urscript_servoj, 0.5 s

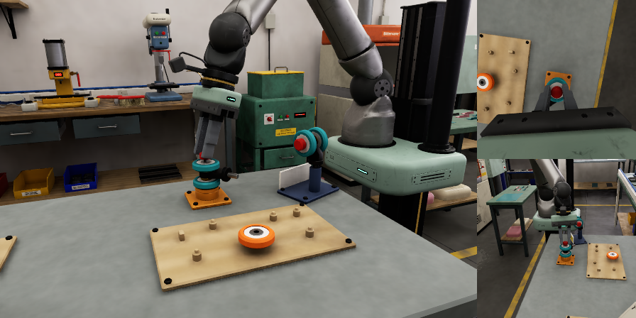R joints 8 31 36 101 -32 40 -148, 585 186 105, 29 7 -96, 22 -98 0, 23. Torso joints 456. Camera 738 820 285, -32 -90 -29, -94 34 -2
servoj([0.1351, 0.5370, 0.6294, 1.7687, -0.5655, 0.6939, -2.5874])
rq_move(202)
set_torso([0.456])

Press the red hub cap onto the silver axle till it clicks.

servoj([0.1201, 0.5482, 0.6103, 1.7837, -0.5902, 0.6619, -2.5636])
rq_move(225)
